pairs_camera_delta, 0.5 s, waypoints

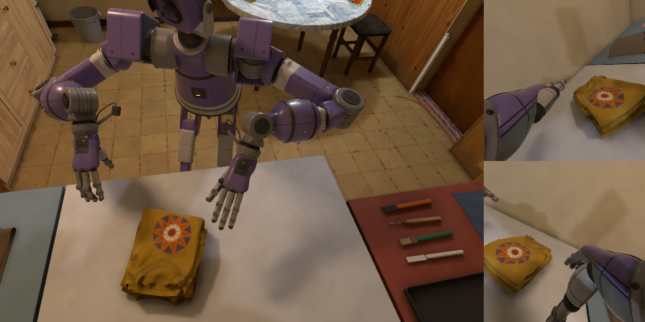R -383 55 807, 7 71 70, 4 70 -71, 96, tips 15 -12 123, 21 105 124, 4 106 125, -12 107 121. L -40 105 808, -20 69 69, 23 -65 72, 30, tips 56 -104 75, 27 -143 97, 4 -153 102, -18 -145 97. Base. Camera 1695, 5 -62 -79

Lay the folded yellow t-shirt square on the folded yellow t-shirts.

R: position x=-3 y=-4 z=-5 rotation rx=+0.6 ry=+0.3 rz=-0.2 thumb thumb_x=+0 thumb_y=+0 thumb_z=+0 index index_x=+0 index_y=+0 index_z=+0 middle middle_x=+0 middle_y=+0 middle_z=+0 ring ring_x=+0 ring_y=+0 ring_z=+0 | L: position x=+0 y=+0 z=+0 grip=-1 thumb thumb_x=-1 thumb_y=+0 thumb_z=+0 index index_x=+0 index_y=+0 index_z=+0 middle middle_x=+0 middle_y=+0 middle_z=+0 ring ring_x=+0 ring_y=+1 ring_z=+0 | base forward=+0 left=+0 turn_left=+0.0
